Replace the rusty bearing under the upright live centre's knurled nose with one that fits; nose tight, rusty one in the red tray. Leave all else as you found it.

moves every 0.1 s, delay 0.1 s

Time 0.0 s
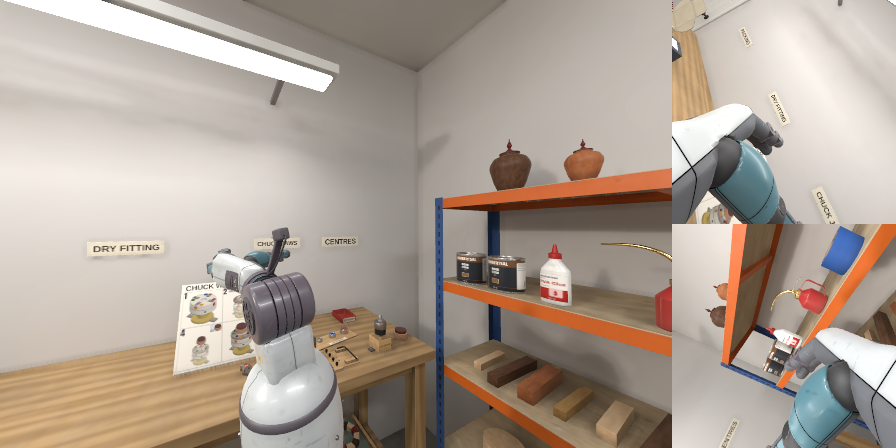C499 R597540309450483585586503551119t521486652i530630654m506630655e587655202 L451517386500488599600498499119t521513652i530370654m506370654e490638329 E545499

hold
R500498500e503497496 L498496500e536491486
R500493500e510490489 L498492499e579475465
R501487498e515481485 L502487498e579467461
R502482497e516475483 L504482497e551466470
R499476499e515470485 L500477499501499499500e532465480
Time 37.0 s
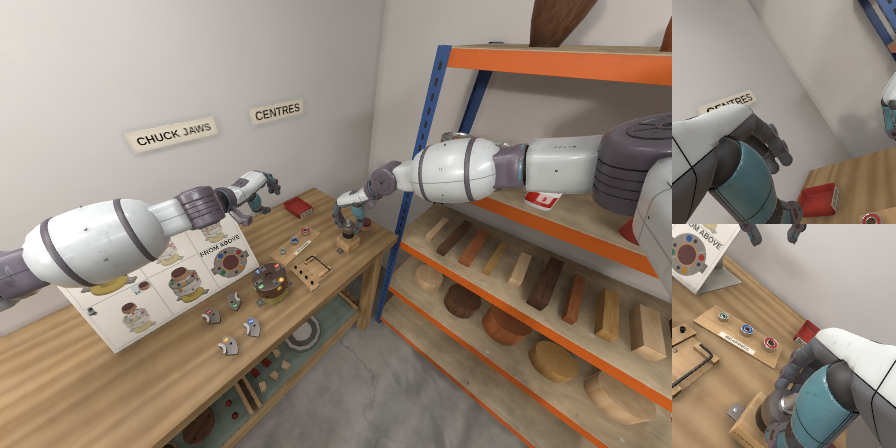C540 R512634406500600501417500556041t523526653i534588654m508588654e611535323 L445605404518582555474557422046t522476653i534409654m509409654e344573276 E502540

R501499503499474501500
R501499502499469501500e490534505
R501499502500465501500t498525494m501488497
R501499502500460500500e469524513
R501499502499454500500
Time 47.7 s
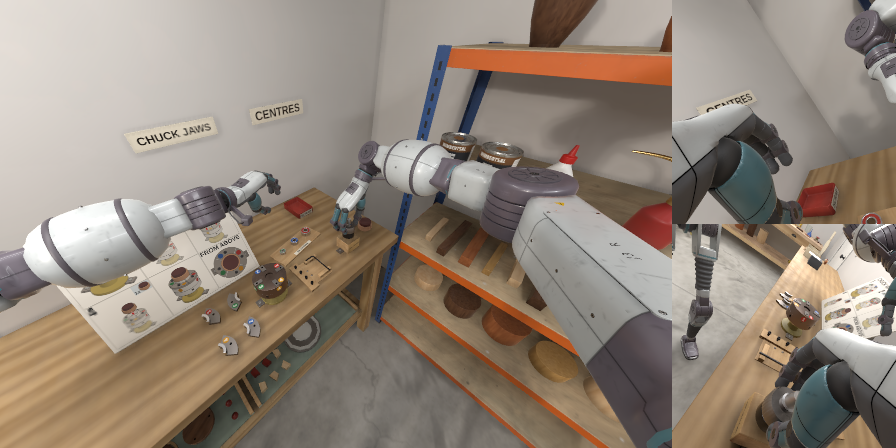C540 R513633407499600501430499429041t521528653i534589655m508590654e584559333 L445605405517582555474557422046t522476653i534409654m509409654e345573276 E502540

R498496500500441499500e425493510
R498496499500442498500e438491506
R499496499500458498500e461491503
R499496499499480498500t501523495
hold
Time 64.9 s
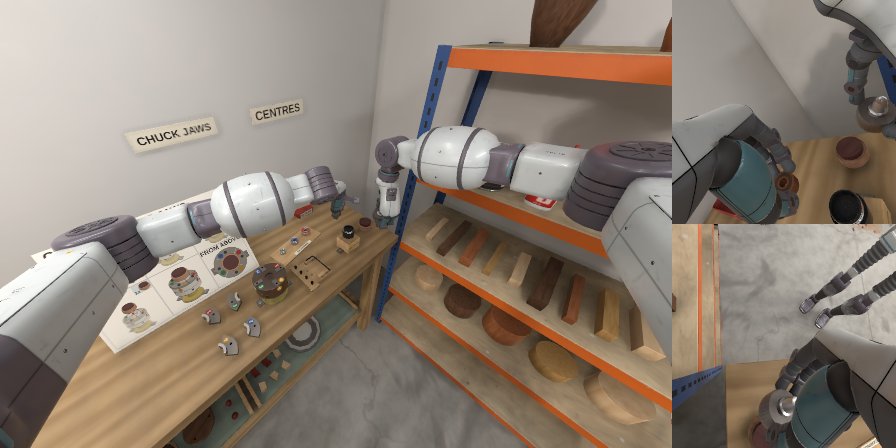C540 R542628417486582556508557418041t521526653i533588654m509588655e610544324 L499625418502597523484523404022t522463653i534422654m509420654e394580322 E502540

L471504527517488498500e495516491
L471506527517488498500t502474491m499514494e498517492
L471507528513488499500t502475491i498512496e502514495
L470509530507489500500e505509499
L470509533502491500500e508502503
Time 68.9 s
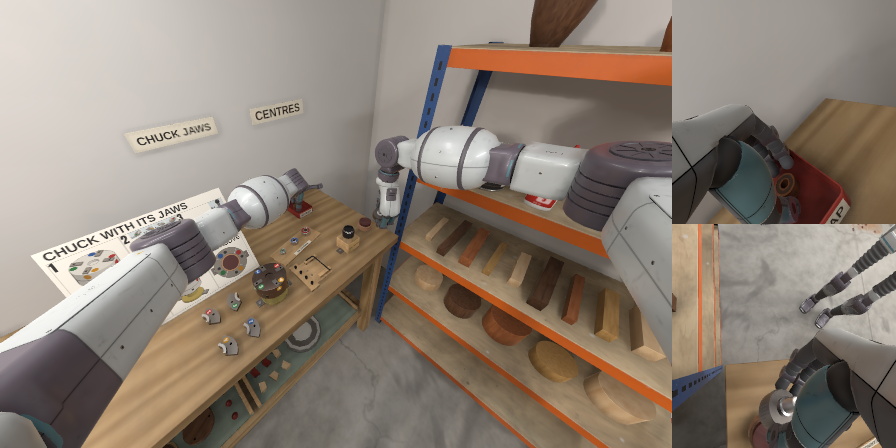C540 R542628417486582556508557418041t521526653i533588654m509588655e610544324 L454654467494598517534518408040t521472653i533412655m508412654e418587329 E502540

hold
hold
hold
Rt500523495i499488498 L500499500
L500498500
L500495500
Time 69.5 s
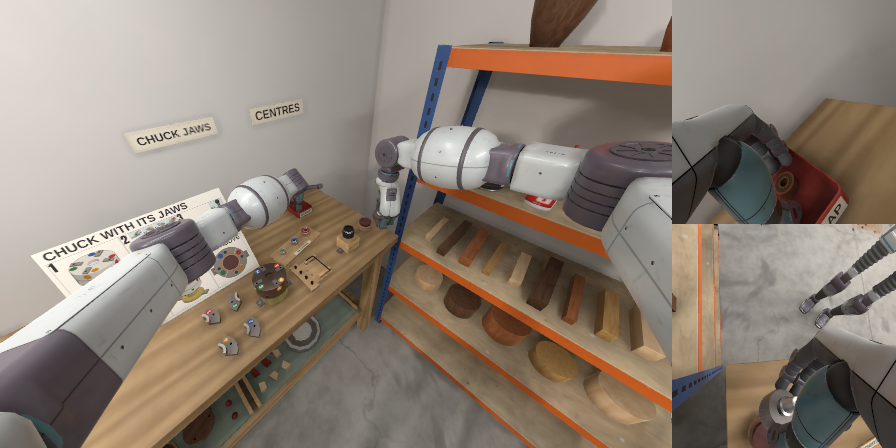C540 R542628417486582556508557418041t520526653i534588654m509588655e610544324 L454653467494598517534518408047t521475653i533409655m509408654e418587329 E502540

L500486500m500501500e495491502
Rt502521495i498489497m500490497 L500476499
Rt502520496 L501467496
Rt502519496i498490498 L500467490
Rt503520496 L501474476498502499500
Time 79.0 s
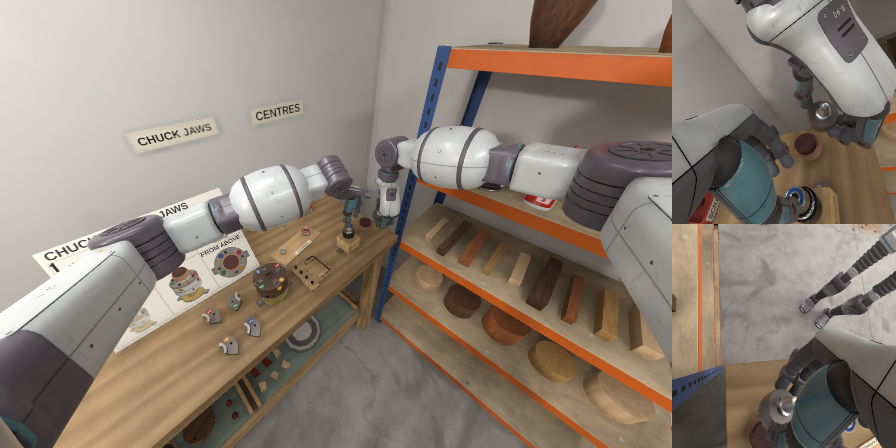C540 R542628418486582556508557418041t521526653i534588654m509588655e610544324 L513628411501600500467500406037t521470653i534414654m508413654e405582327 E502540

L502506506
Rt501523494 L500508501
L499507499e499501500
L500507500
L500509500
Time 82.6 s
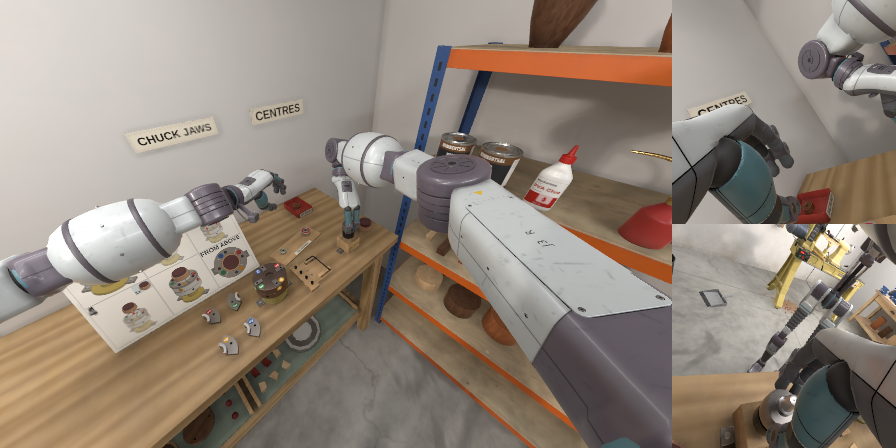C540 R512631407500600500512500401041t521526653i534588654m509588655e552556338 L449606408519582554473557423036t521470653i534413654m508413654e348579279 E502540

hold
Rt503525494i498485497m500488496
hold
hold
R501502500500507499500
R501502501500527499500t503524494e515503499
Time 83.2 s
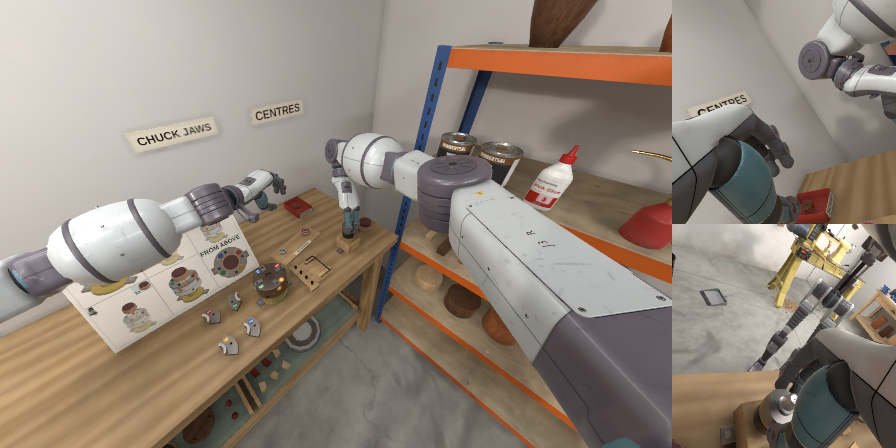C540 R512631407500600500511501401041t521527653i534588655m509588655e553556338 L449606408519582554473557423036t521470653i534413654m508413654e348579279 E502540

R501502501499546500500
R501502501499555501500e554506495
R501502501499557501500
R501502501500558501500e576502486
R501502501500558502500
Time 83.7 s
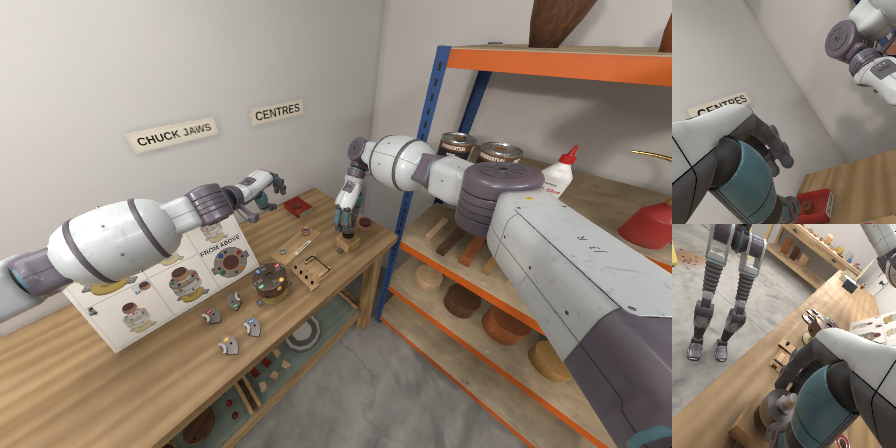C540 R512632407502600501435502424041t521527653i534588655m509588654e572558336 L449606408519582554473557423036t521470653i534413654m508413654e348579279 E502540

R501502501500556502500e573495478
R501502501500554502500
R501502501500549502500e551484479
R501502501500544502500
R501502501501539502500e527473487
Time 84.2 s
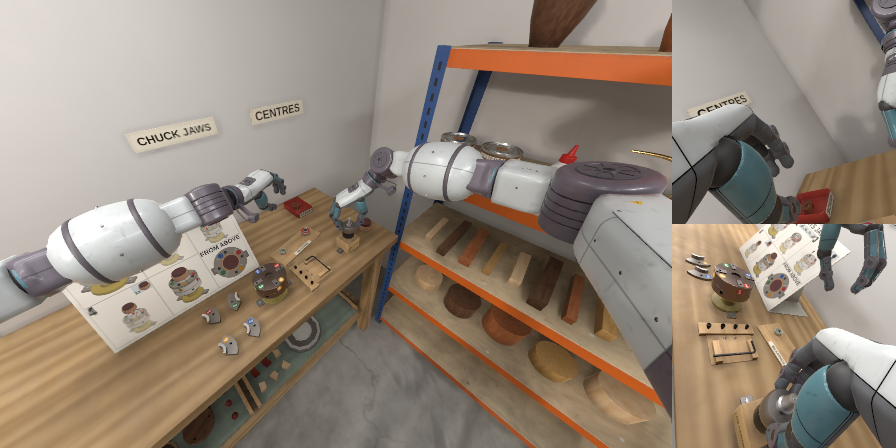C540 R512632407502600500400502507041t522527653i534588655m509588654e605553327 L449605408519582554473557423036t521470653i534413654m508413654e348579279 E502540

R500502501501533502500
R500502501501527502500e505463497
R500503501500525501500
R499502501500524500500e488453503
R499503501500523500500
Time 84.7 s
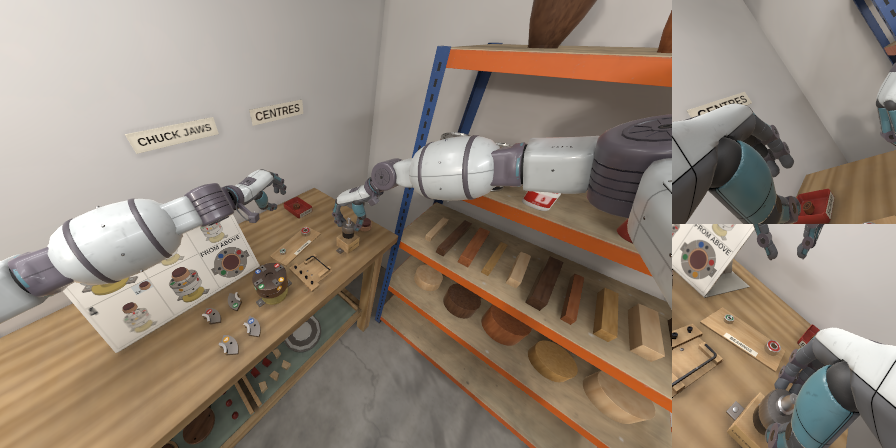C540 R512632407501600500418501557041t522526653i534588655m509587654e611536324 L449606409519582554473557423036t521470653i534413654m508413654e348579280 E502540

R500503501501521500500
R500502501501520500500e489478501
R500503501500520500500t501526494m500490498e499499500
R500503501500521501500e508515499
R500503501501522500500e511525499
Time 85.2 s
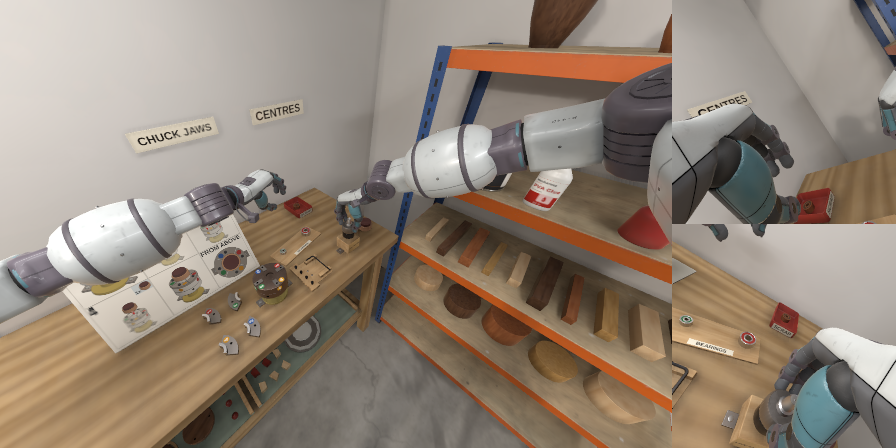C540 R512632407501600499444501583041t520526653i534587655m509587654e605521324 L449606408519582554473557423036t521470653i534413654m508413654e348579279 E502540

R501503501501530500500
R500503502501538500500t503525494i498487496
R500504502500545500500t503524495
R500504501500551499500e469513516
R500504501500556499500e457510519
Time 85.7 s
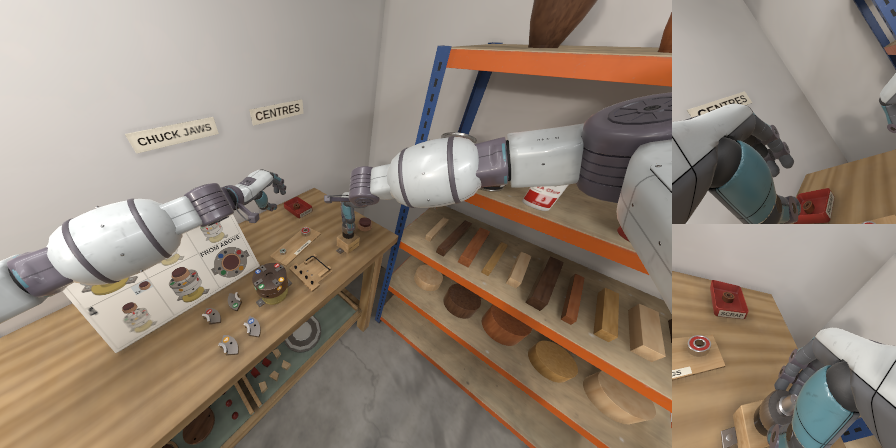C540 R512632407499600499503501600041t520526653i534587654m510587655e605531326 L449606408519582554473557423036t521470653i534413654m508413654e348579280 E502540

R500504501501557499500t504526494e450511520
R500504501500557498500e447515519
R500504501500557498500e446520517
R499505501499558498500e447523514
R499505501499558498500e450526511
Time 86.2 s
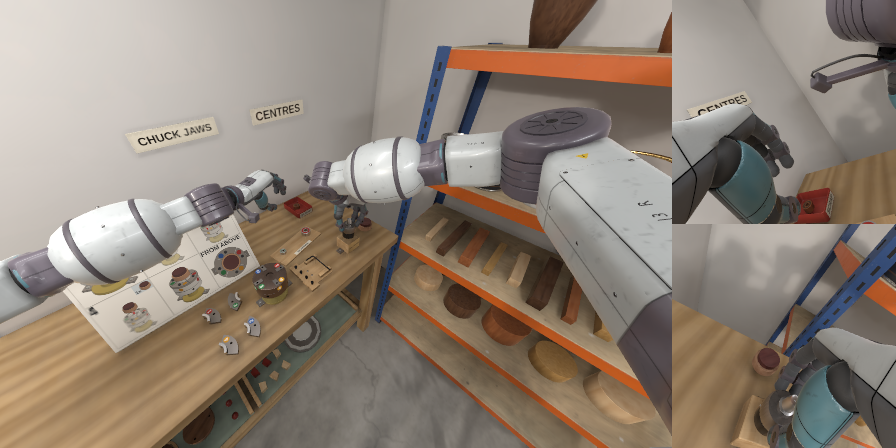C540 R513632408499600500586501551041t520525653i534587654m509587655e583537335 L449606408519582554473557423036t521470653i534413654m508413654e348579280 E502540

R499505500499547498500e460524507
R499505500500526498500t506527494i498487497m500489497e477515503
R500504500500508499500e490506501
R500505500e496503501
hold
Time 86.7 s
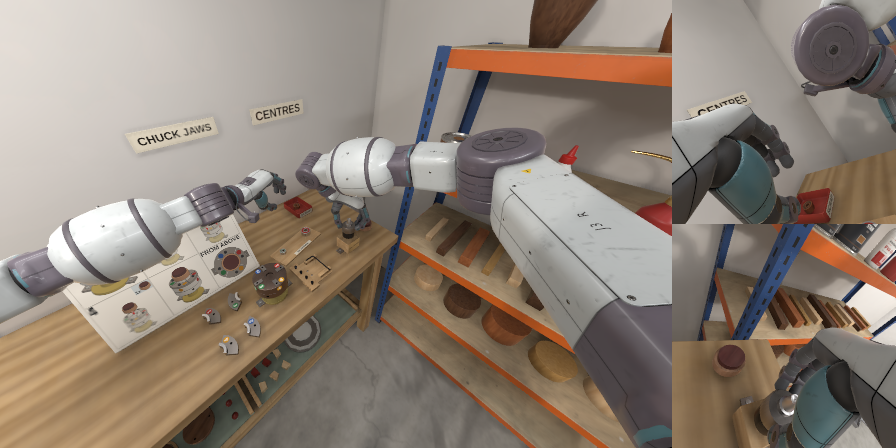C540 R512632407500600500600500500041t520526653i534587654m510588655e568545338 L449606408519582554473557423036t521470653i534413654m508413654e348579280 E502540

Rt503515497i498492498m500493498
Rt500501500i500499500m500499500
Rt500499500i500501500m500501500
hold
Rt500500499i500501500m500501500
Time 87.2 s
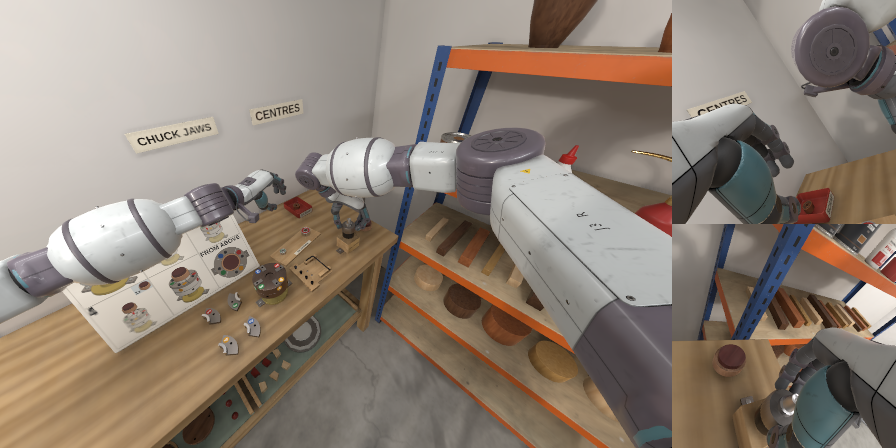C540 R512633407500600500600500500045t520524653i534589654m510589655e568545338 L449606408519582554473557423036t521470653i534413654m508413654e348579279 E502540

Rt500499500i500501500
Rt500498500i500503500m500502500
Rt500498500m500502500
R500501500500490500500t500499500i500501500m500502500
R500501501500469500500t501501500i500501500m500502500
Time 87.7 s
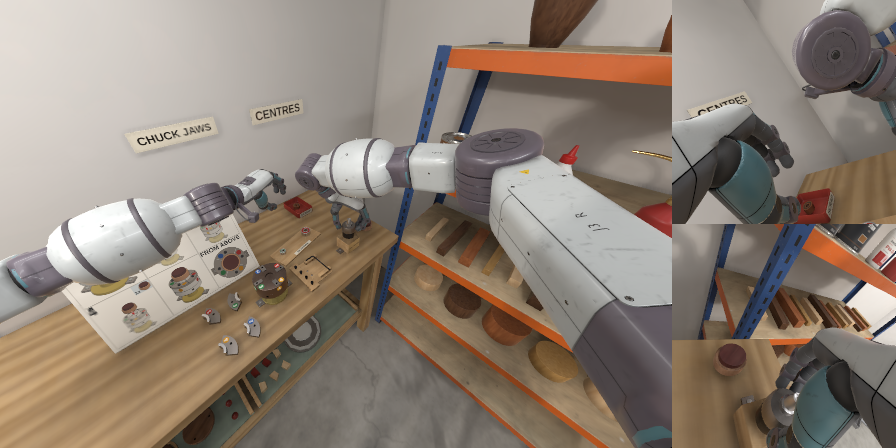C540 R512633407500600500600500501050t519522652i534592654m510592655e567545338 L449605408519582554473557423036t521470653i534413654m508413654e348579279 E502540

R501500501500452500500t501501501e538478493
R501499500500444501500t501501501i500501500
R501499499500443501500e550477487
R501500499500443501500t501501500
R501500499500443501500e552486481
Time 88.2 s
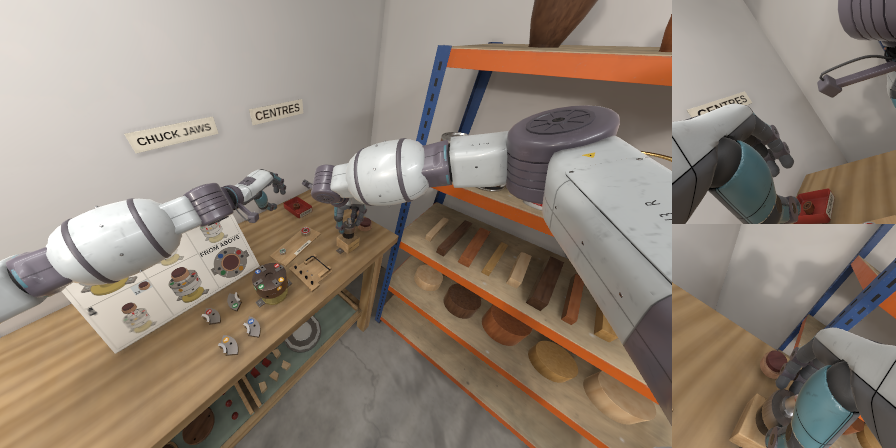C540 R512633407501600500564500577051t521522653i534593654m510594655e584536334 L449605408519582554473557423036t521470653i534413654m508413654e348579279 E502540

R501500500500443502500e550490479
R501499500501446502500
R501500500500453502500e534496484
R501501500500458502500e519487490
R500499501500464502500
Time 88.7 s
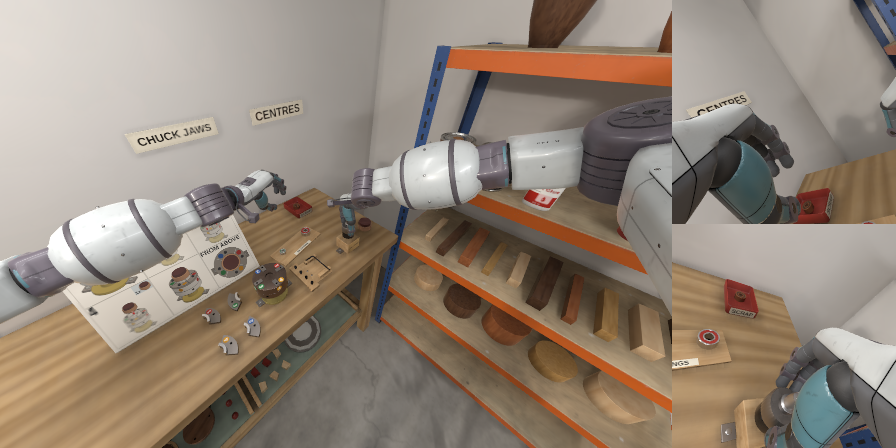C540 R512634407502600500477501597050t522522653i534593654m510594655e605532326 L449606408519582554473557423036t521470653i534413654m508413654e348579279 E502540

R499499501500471502500e504487496
R500499501499476501500
R500499501500478501500
R501499501500478501500
R500500501500477501500e514532497
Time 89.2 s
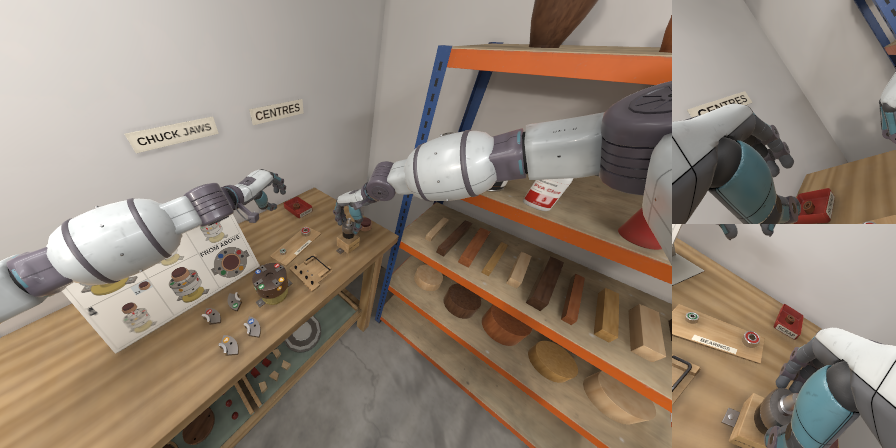C540 R512633407501600500437501578050t522522653i534593654m510594655e608526324 L449605408519582554473557423036t521470653i534413654m508413654e348579279 E502540

R501500502499476501500
R502502501499476501500
R501499501500475501500
R499499500500474501500
R499501499499470501500
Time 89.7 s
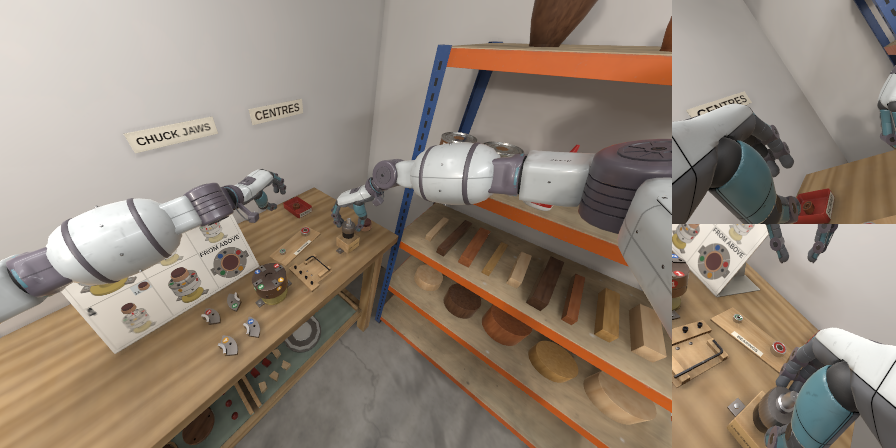C540 R512633407500600501409500541050t522523653i534593654m510594655e613543322 L449605408519582554473557423036t521470653i534413654m508413654e348579279 E502540

R499501500499465500500e479528509
R500501501500461500500
R500500501500455500500e457516518
R500502500500449499500
R498500500500445499500e431506524
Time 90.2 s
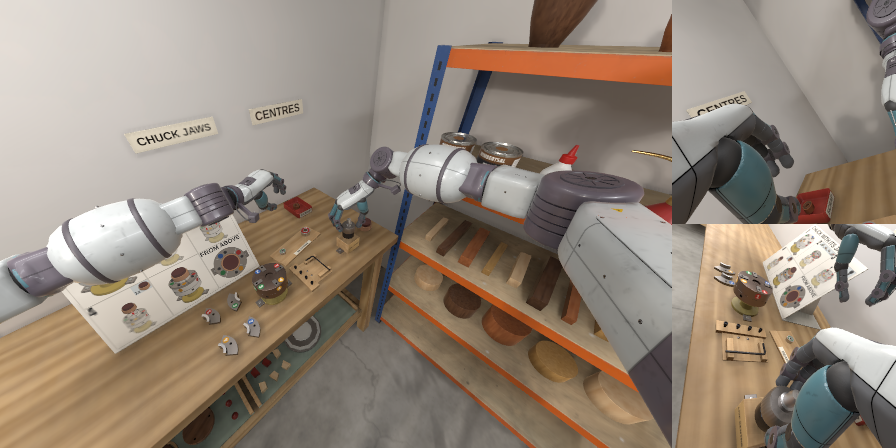C540 R512633407499600501404499474050t522523653i534593654m510594655e602558327 L449606408519582554473557423036t521470653i534413654m508413654e348579279 E502540

R498501500500444499500
R498500500500444498500e419497519
R499500500500443497500
R499498500501443497500
R500499500500446497500e443492504
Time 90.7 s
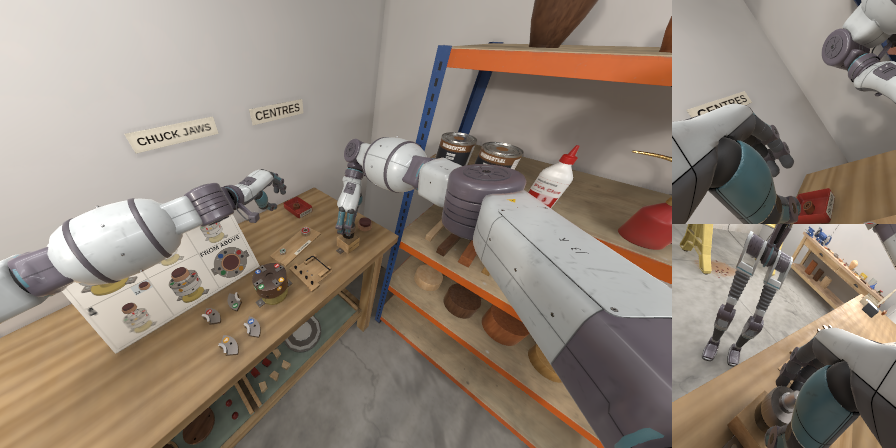C540 R512633407497600500469499405050t522523653i534593654m510594655e567560337 L449606408519582554473557423036t521470653i534413654m508413654e348579279 E502540

R500499500500463497500
hold
hold
hold
hold
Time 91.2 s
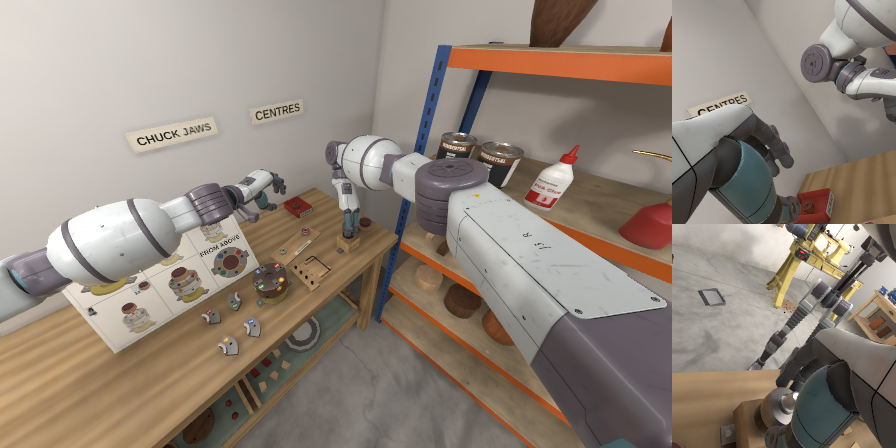C540 R512633407499600499511499401050t521523653i534593654m510594655e552557338 L449605408519582554473557423036t521470653i534413654m508413654e348579279 E502540

hold
Rt500503500i500497500m500496499
Rt500505500i500495500m500494499
Rt500505500
Rt500501500i499500500m499500500
